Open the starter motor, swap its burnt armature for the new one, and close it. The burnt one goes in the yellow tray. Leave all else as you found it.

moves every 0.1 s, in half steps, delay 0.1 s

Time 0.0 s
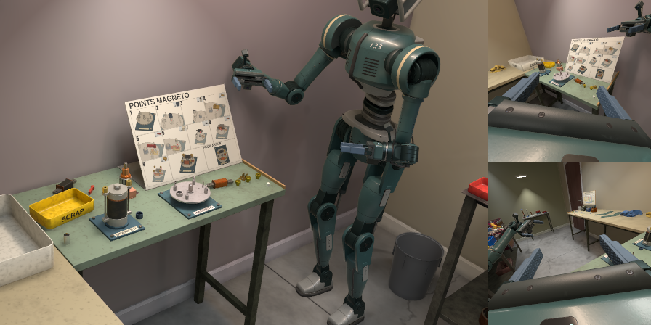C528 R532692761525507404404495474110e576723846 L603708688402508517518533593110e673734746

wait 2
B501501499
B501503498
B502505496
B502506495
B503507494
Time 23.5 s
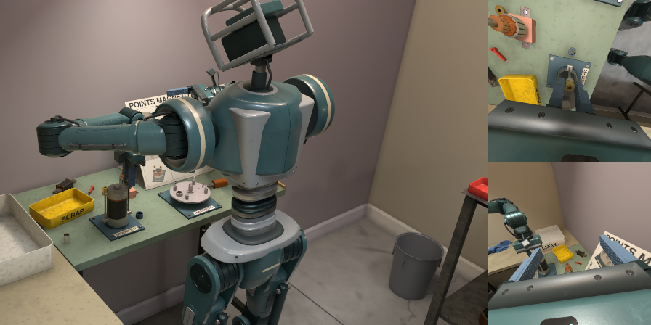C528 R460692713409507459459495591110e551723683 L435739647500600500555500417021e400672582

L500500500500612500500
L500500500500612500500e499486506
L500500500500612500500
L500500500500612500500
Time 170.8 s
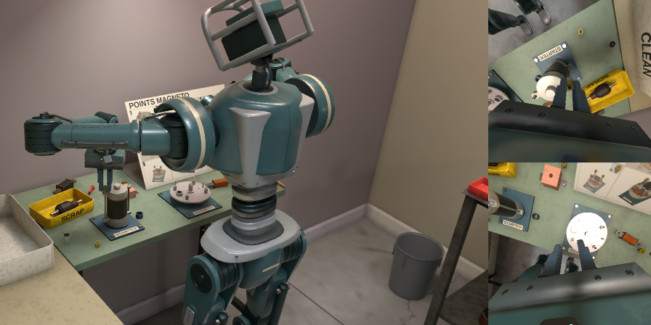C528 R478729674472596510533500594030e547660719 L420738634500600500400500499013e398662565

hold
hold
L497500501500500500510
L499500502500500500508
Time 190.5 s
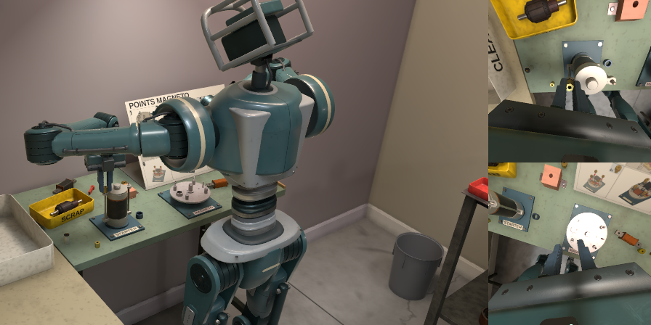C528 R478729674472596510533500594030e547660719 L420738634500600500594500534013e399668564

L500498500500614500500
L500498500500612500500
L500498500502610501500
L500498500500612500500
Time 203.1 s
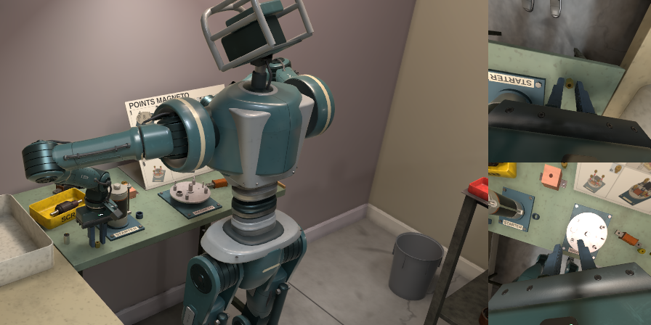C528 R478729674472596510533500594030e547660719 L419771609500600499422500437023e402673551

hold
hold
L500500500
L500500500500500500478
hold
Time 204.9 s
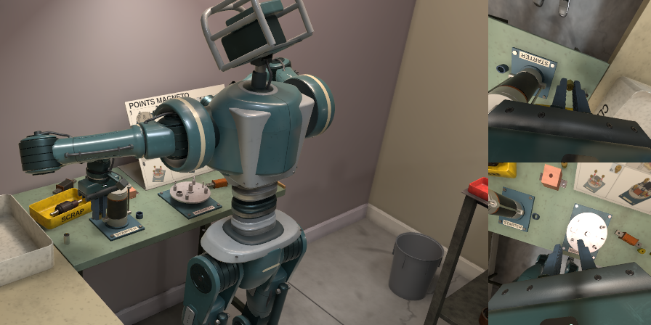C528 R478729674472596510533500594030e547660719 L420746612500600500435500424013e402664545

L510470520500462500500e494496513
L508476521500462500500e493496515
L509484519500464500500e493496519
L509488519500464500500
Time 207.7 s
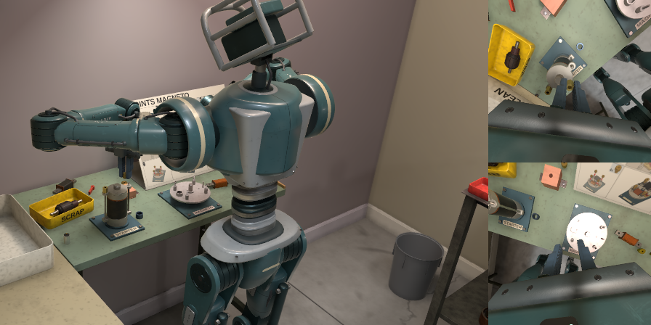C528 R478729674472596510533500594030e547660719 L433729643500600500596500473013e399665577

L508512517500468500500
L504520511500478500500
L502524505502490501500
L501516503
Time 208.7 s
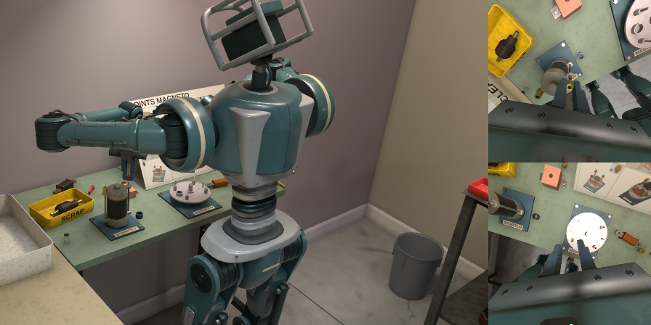C528 R478729674472596510533500594030e547660719 L435733646500600500600500497013e399668581

L502514505
L500518504
L499516502
L499512502
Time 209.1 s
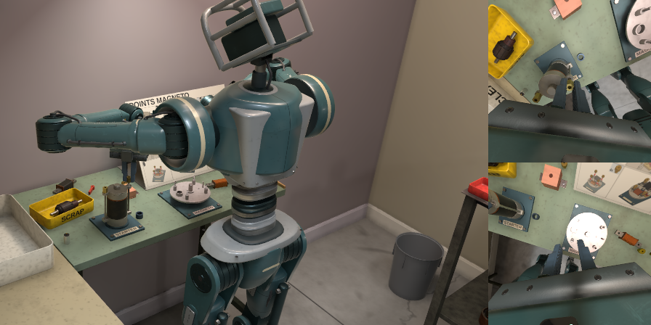C528 R478729674472596510533500594030e547660719 L435736647500600500600500497013e400669582

L500510500
L500506500
hold
hold
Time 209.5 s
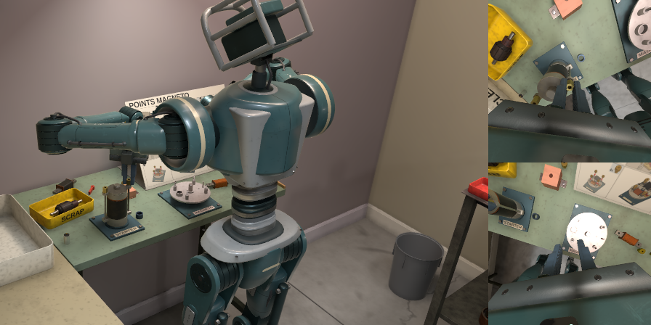C528 R478729674472596510533500594030e547660719 L435738647500600500600500497013e400670582

L500502500500524500500
L500502500500552500500
L500502500500580500500e498488504
L500502500500602500500
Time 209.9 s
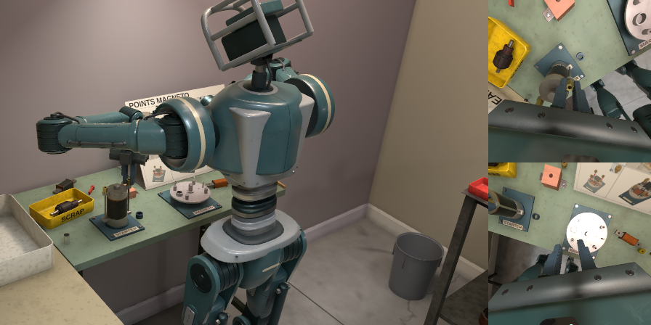C528 R478729674472596510533500594030e547660719 L435738647500600500598500479013e400670583

L500502500500610500500
L500502500500614500500
L500502500500614500500e499484506
L500502500500612500500
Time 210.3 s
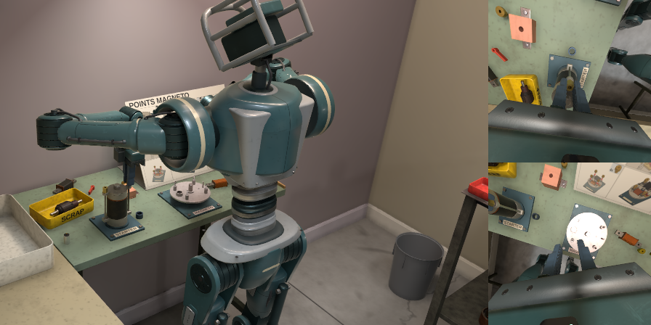C528 R478729674472596510533500594030e547660719 L435738647500600500554500416013e400667583

L500502500500612500500
L500502500500612500500
L500502500500612500500
L500502500500612500500
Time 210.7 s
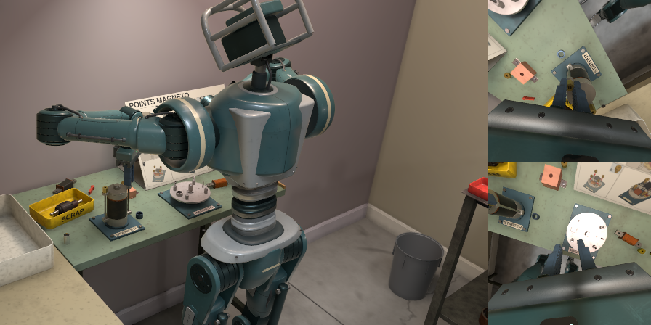C528 R478729674472596510533500594030e547660719 L435738647500600500473500404013e399665584

L500502500500610500500e500488504
L500502500500610500500
L500502500500614500500
L500502500500610500500
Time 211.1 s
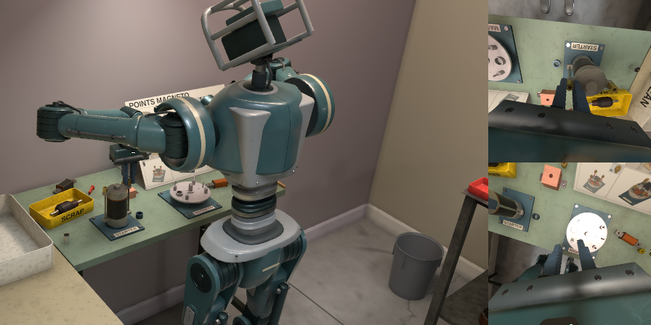C528 R478729674472596510533500594030e547659719 L435738647500600500411500455013e399662585

L500502500500590500500
L500502500500566500500
L500502500500536500500
hold
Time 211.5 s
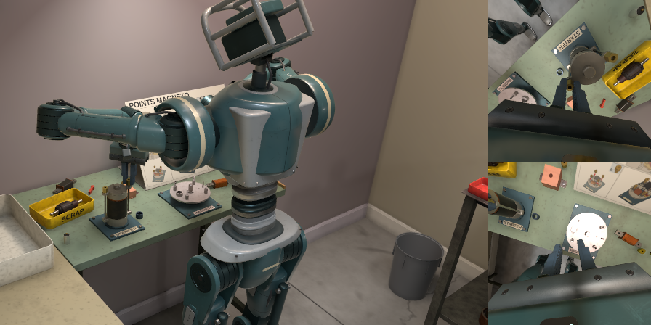C528 R478729674472596510533500594030e547660719 L435738647500600500402500520013e399662585

hold
hold
L500502500500500500510
L500502500500500500508
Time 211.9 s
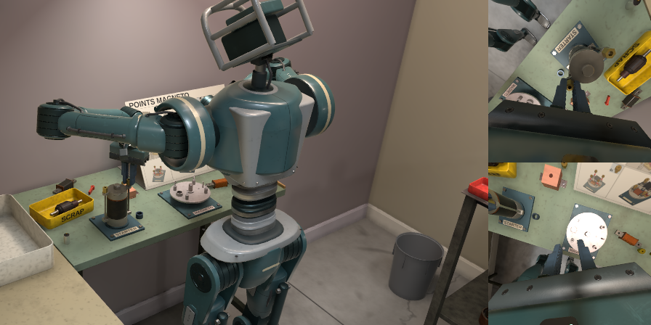C528 R478729674472596510533500594030e547660719 L435738647500600500403500526013e399661585

hold
hold
L500498500500480500500
L500498500500446500500e500500500
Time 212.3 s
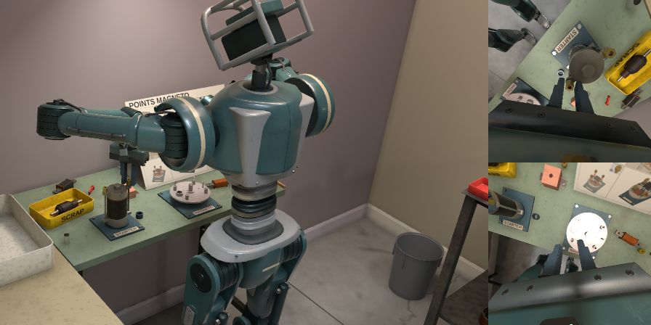C528 R478729674472596510533500594030e547660719 L435738647500600500403500526021e399662585

L500500500500416500500
L500500500500400500500
L500500500500390500500e499502497
L499500502500388500500
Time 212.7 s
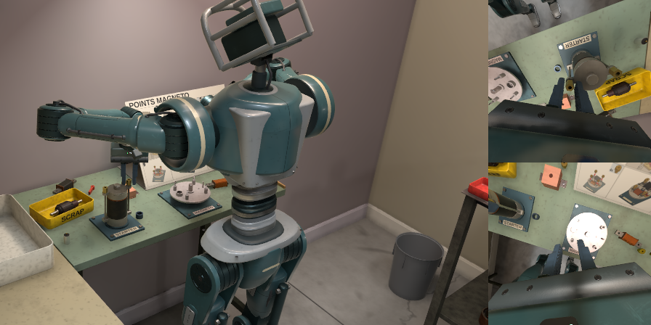C528 R478729674472596510533500594030e547660719 L435738647500600500404500472021e399663585

L499500502500388500500
L500500500500388500500
L501500498500388500500
L500500500500388500500
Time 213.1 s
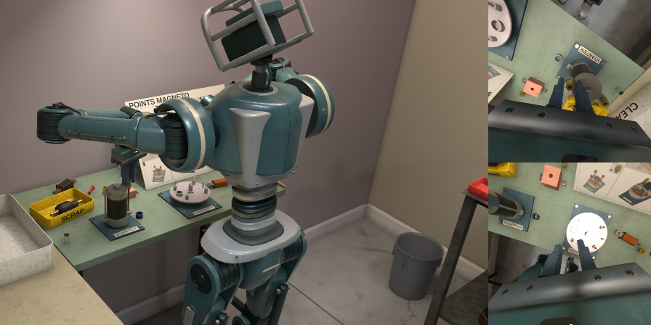C528 R478729674472596510533500594030e547660719 L435738647500600500456500410021e399664584

L500500500500388500500
L500500500500388500500e501506498
L500500500500388500500
L500500500500388500500
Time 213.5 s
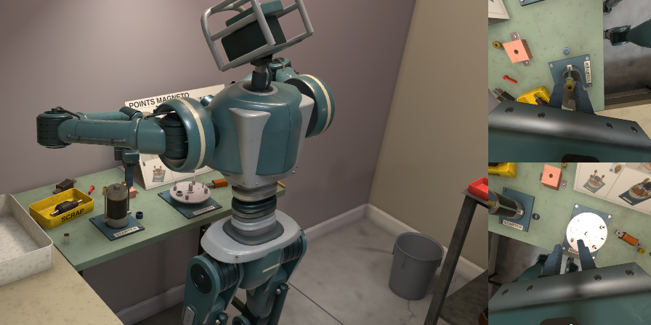C528 R478729674472596510533500594030e547660719 L435738647500600500538499407021e400666584

L500500500500386500500
L500500500500390500500
L500500500500390500500e501506498
L500500500499388502500
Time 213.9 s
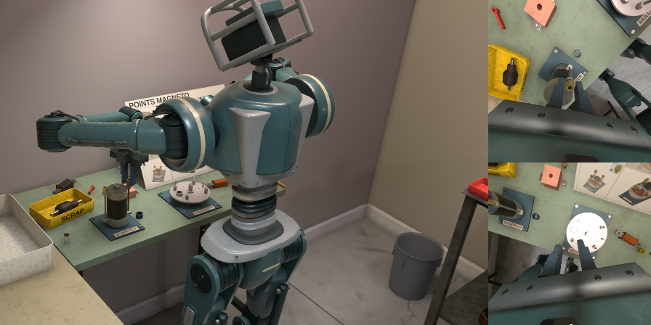C528 R478729674472596510533500594030e547660719 L435738647501600500594499466021e400669583

L500498500499388502500
L500500500500388500500
L500500500500388500500
L500500500500388500500e501508498
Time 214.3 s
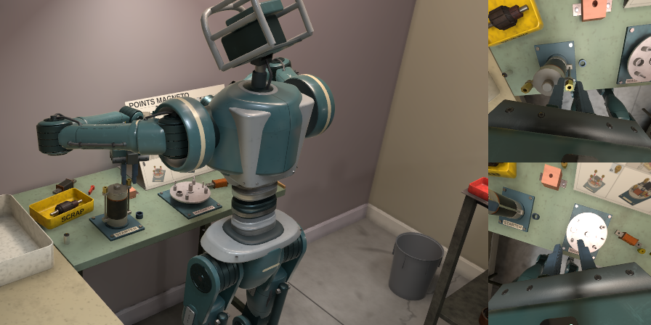C528 R478729674472596510533500594030e547660719 L435738647500600500588500547021e400671582

L500500500500388500500
L500500500500388500500
L500500500500394500500
L500500500500406500500
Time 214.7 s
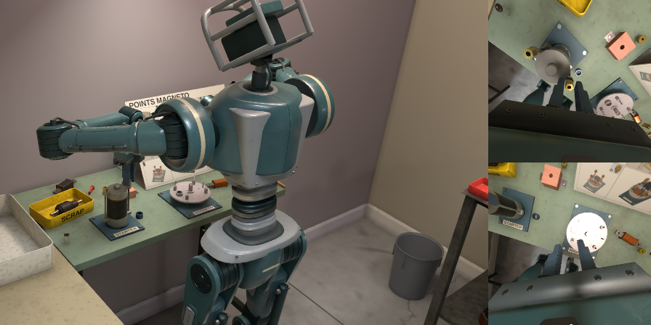C528 R478729674472596510533500594030e547660719 L435738647500600500524500597021e400674582

L500500500500432500500
L500500500500468500500
hold
hold
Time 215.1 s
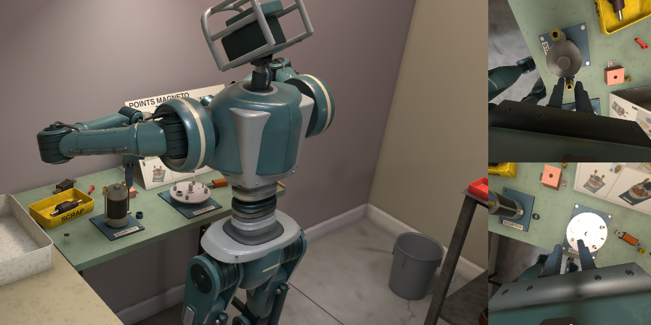C528 R478729674472596510533500594030e547660719 L435738647500600500474500596021e401676581

L500500500500502500480
hold
L500500500500500500500
hold
hold
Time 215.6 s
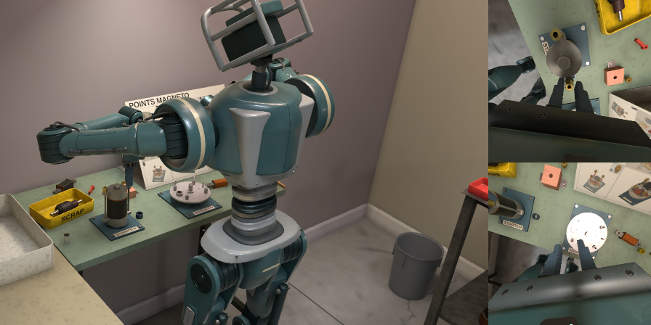C528 R478729674472596510533500594030e547660719 L435738647500600500474500597021e401676581

hold
hold
hold
L499500502500506500500
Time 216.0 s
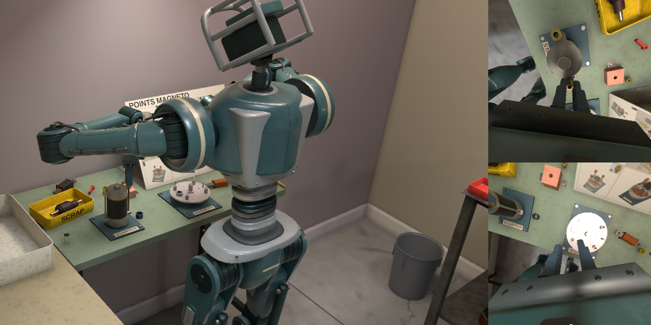C528 R478729674472596510533500594030e547660719 L435738647500600500474500597013e401676581

L499500502500534500500e498490504
L499500502500568500500
L499500502500592500500
L499500502500606500500
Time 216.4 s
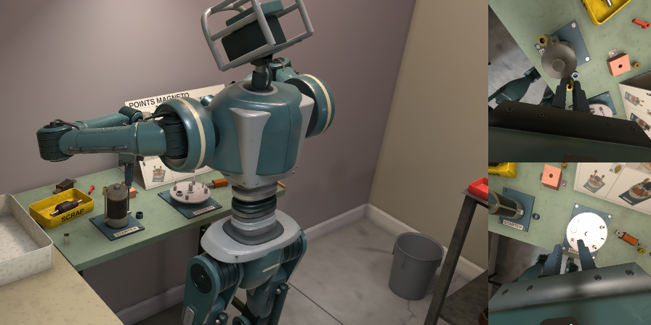C528 R478729674472596510533500594030e547660719 L435738647500600500508500600013e401674582

L499500502500610500500
L499500502500614500500e497484503
L499500502500612500500
L499500502500612500500
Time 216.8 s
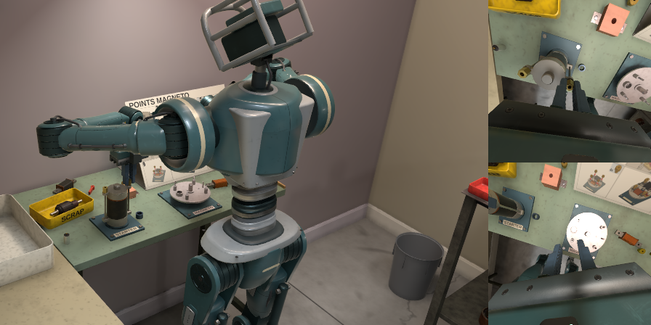C528 R478729674472596510533500594030e547660719 L435738647500600500578500562013e400672582

L499500502500614500500
L499500502500614500500e497482503
L499500502500614500500
L499500502500614500500
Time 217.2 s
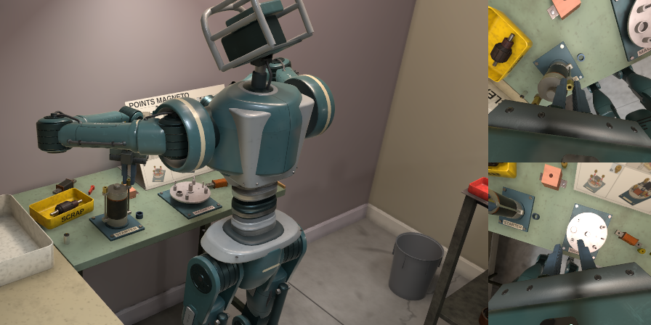C528 R478729674472596510533500594030e547660719 L435738647500600500599500483013e400669583

L499500502500612500500
L499500502500612500500
L499500502500612500500
L499500502500612500500e498484504
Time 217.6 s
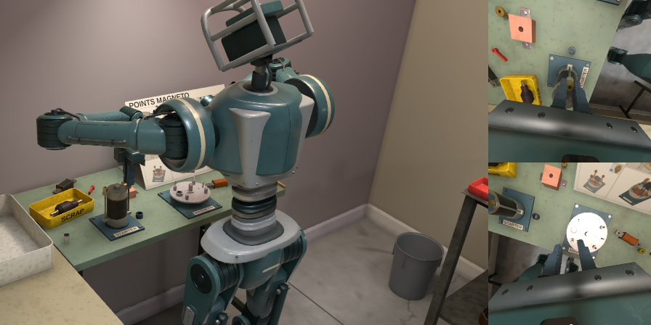C528 R478729674472596510533500594030e547660719 L435738647500600500554500416013e400667583

L499500502500614500500
L499500502500612500500
L499498502500612500500
L500498500500612500500
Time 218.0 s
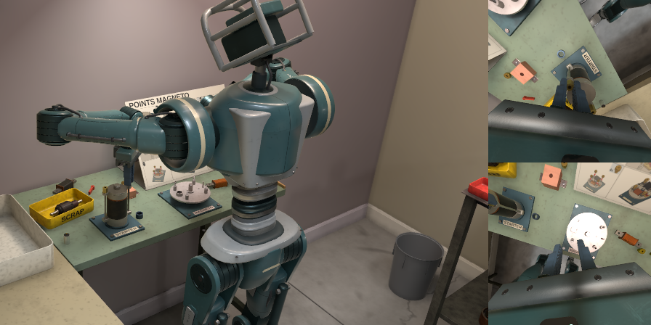C528 R478729674472596510533500594030e547660719 L435738647500600500473500404013e399665584

L500498500500612500500e500486504
L500498500500614500500
L499498502500612500500
L500498500500608500500
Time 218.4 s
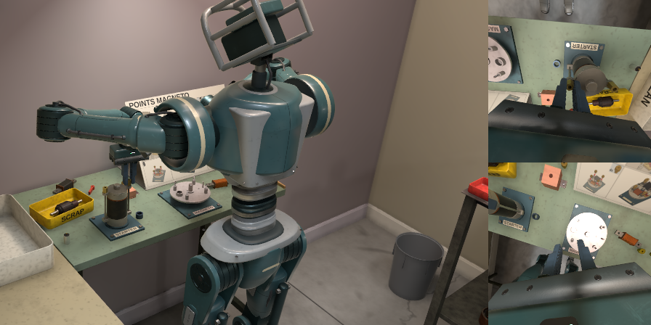C528 R478729674472596510533500594030e547660719 L435738647500600500410500456013e399663585

L500498500500600500500
L500498500500586500500
L500498500500550500500
hold
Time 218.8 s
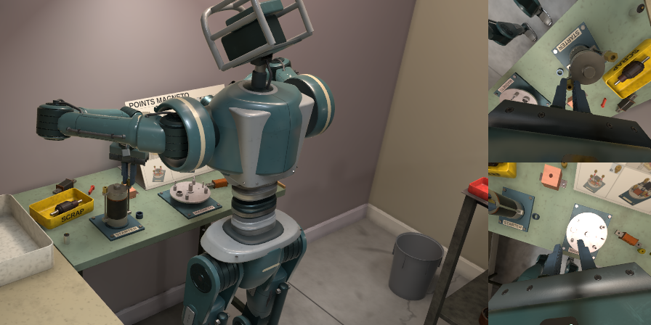C528 R478729674472596510533500594030e547660719 L435738647500600500402500522013e399662585

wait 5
L500496500
hold
hold
L500496500500500500510
L500496500500500500508
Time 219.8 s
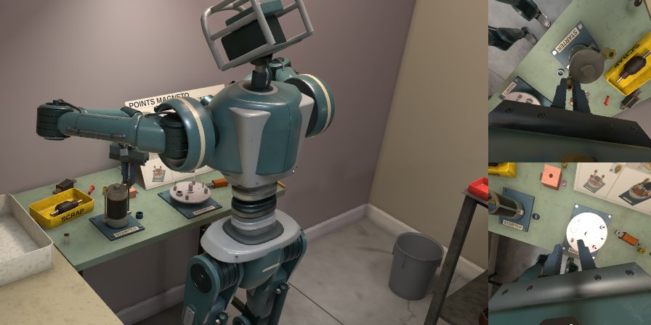C528 R478729674472596510533500594030e547660719 L435738647500600500403500524013e399662585

L500498500
hold
L500502500500482500500e501494503
L500502500500448500500
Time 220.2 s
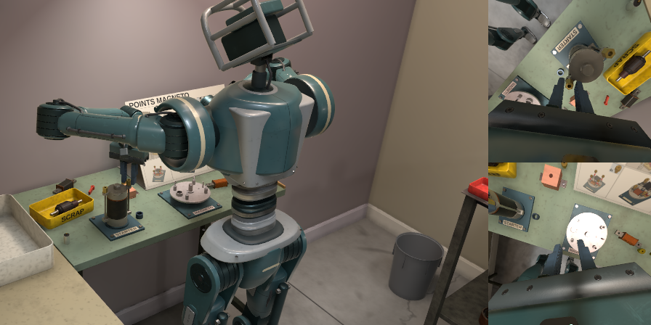C528 R478729674472596510533500594030e547660719 L435737647500600500403500523021e399661585

L500500500500418500500
L501500498500400500500
L501500498500390500500
L500500500500388500500
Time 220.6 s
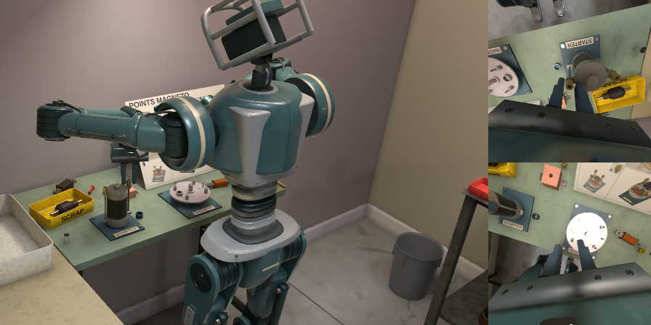C528 R478729674472596510533500594030e547660719 L435738647500600500408500461021e399662585

L500500500500388500500e500504500
L500500500500388500500
L500500500500388500500
L500500500500390500500
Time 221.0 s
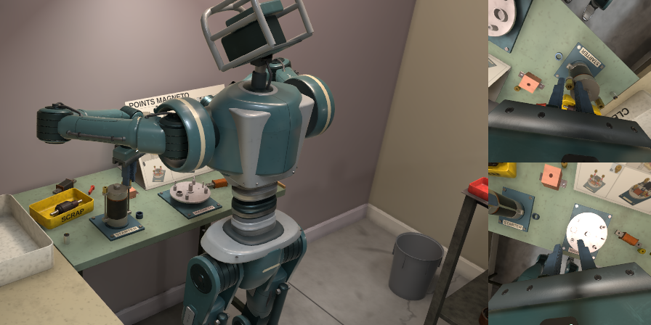C528 R478729674472596510533500594030e547660719 L435738647500600500468500405021e399664584

L500500500500388500500
L500500500500388500500
L500502500500388500500e501508498
L500500500502388501500
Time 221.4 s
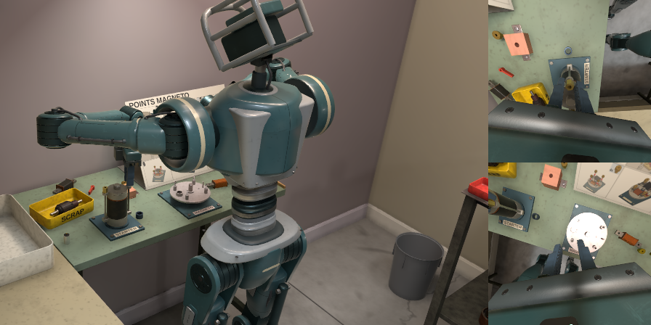C528 R478729674472596510533500594030e547660719 L435738647500600499549500413021e400667584

L500500500500388500500
L500500500500388500500
L500500500500388500500e501508498
L500500500500388500500
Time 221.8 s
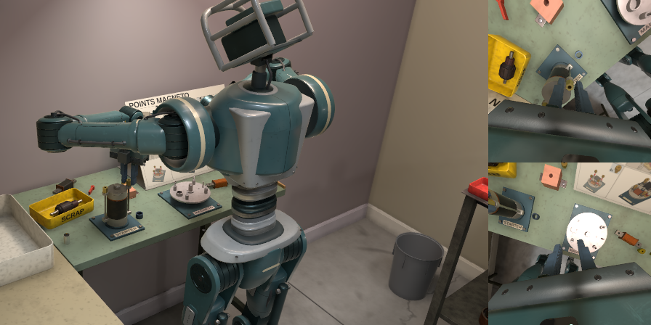C528 R478729674472596510533500594030e547660719 L435738647500600500597500477021e400669583

L499500502500388500500
L500502500500388500500
L500500500500388500500e501506498
L500500500500388500500
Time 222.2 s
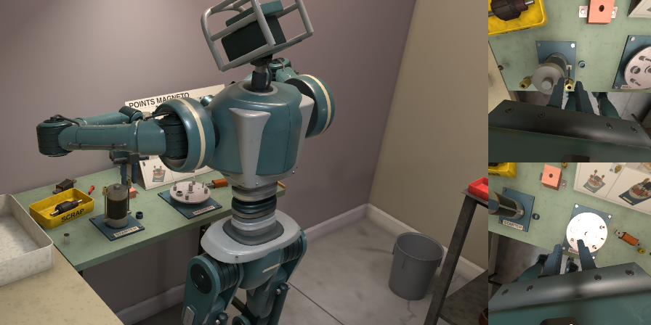C528 R478729674472596510533500594030e547660719 L435738647500600500582500557021e400671582

L500500500500388500500
L501500498500388500500
L500500500500392500500
L500502500500404500500
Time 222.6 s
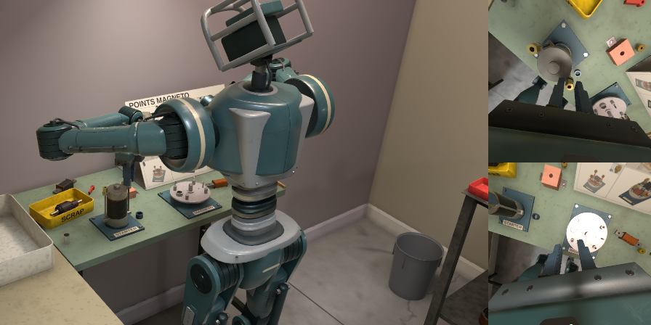C528 R478729674472596510533500594030e547660719 L435738647500600500513500599021e400674582

L500500500500432500500e502504501
L502500501500470500500
hold
L500500500500500500500
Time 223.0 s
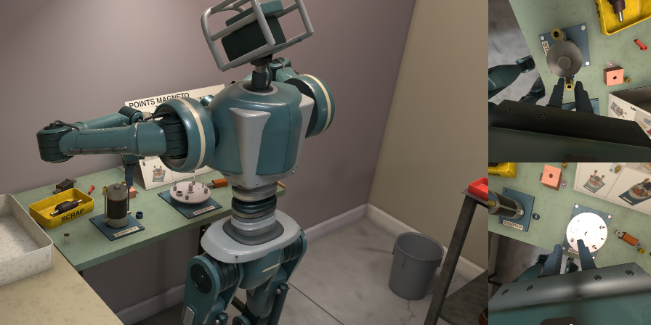C528 R478729674472596510533500594030e547660719 L435738647500600500473500596021e401675581

hold
L500500500500500500480
hold
hold
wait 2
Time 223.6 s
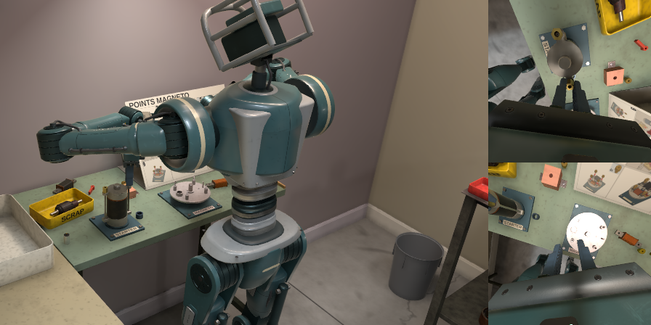C528 R478729674472596510533500594030e547660719 L435738647500600500473500596013e401675581

hold
L499500502500518500500
L499500502500552500500
L499500502500582500500
L499500502500602500500
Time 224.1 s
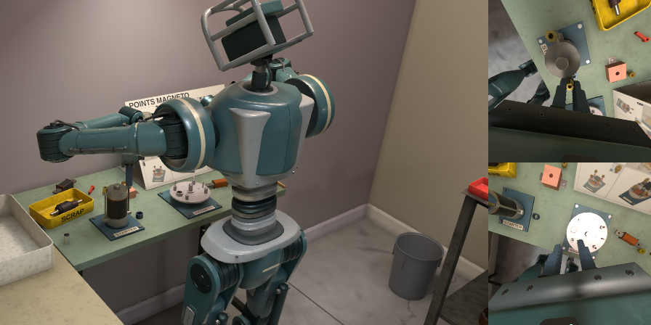C528 R478729674472596510533500594030e547660719 L435738647500600500490500599013e401675581

L499500502500610500500e497484505
L499500502500612500500
L499500502500614500500
L499500502500612500500
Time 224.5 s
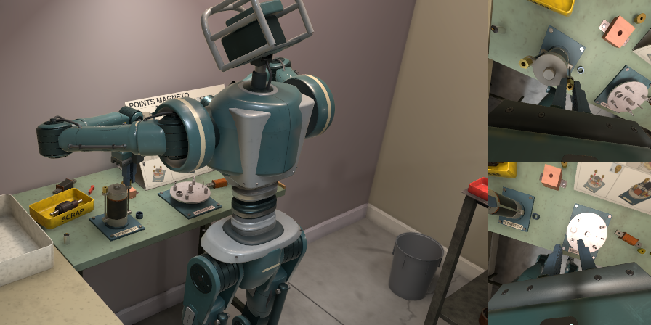C528 R478729674472596510533500594030e547660719 L435738647500600500563500577013e400672582

L499500502500614500500e497482505
L499500502500614500500
L499500502502612501500
L501500503502612501500
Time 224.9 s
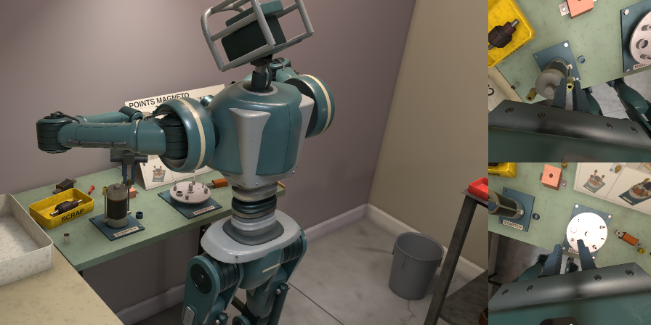C528 R478729674472596510533500594030e547660719 L435738647500600499600500504013e400669583

L501500503500612500500
L501500503500610500500
L501500503500612500500e498486504
L501500503500614500500
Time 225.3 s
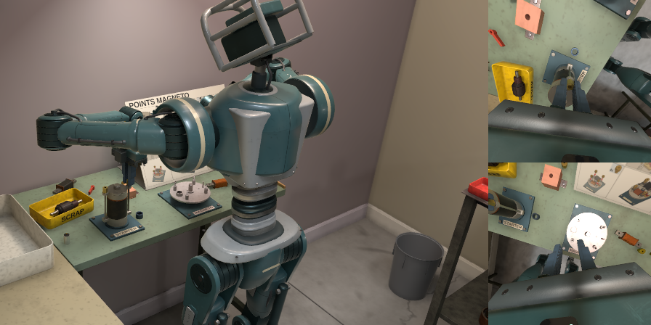C528 R478729674472596510533500594030e547660719 L435738647500600500571500429013e400668583

L501500503500612500500
L502500501500612500500
L502500501500612500500
L502500501500612500500e498482504
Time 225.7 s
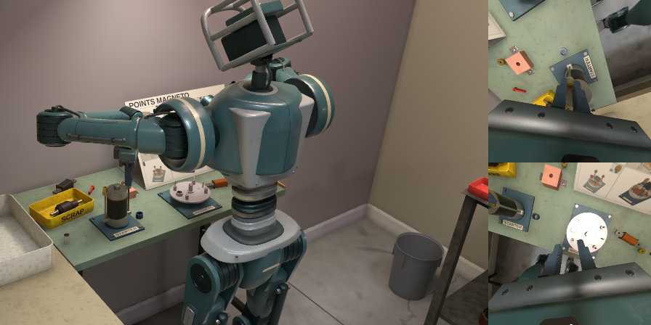C528 R478729674472596510533500594030e547660719 L435738647500600500494500400013e399665584

L502500501500612500500
L502500501500614500500
L500500500500612500500
L500500500500610500500
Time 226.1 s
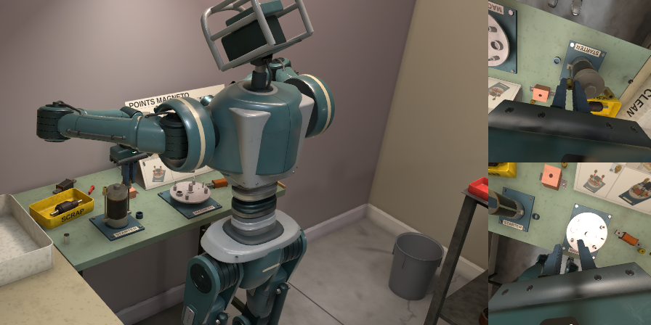C528 R478729674472596510533500594030e547660719 L435738647500600500422500438013e399663585

L500500500500606500500
L500500500500596500500
L500498500500568500500
L500498500500532500500
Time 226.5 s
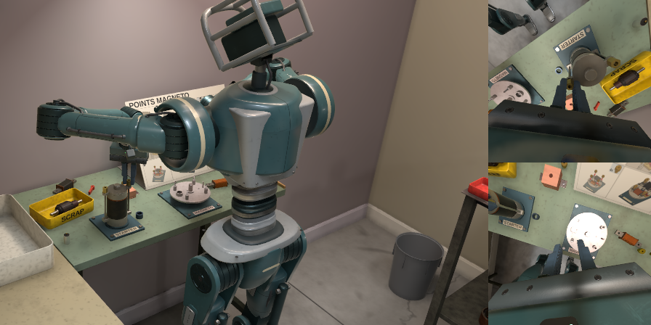C528 R478729674472596510533500594030e547660719 L435738647500600500401500511013e399662585

hold
hold
L500498500500498500510
L500498500500498500508
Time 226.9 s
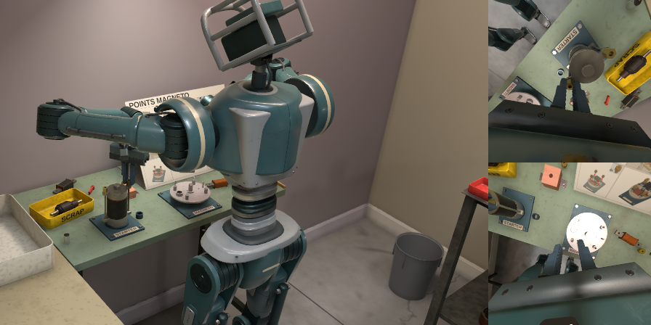C528 R478729674472596510533500594030e547660719 L435738647500600500403500525013e399661585

hold
hold
L498502499500494500500
L500502500500466500500e500496500
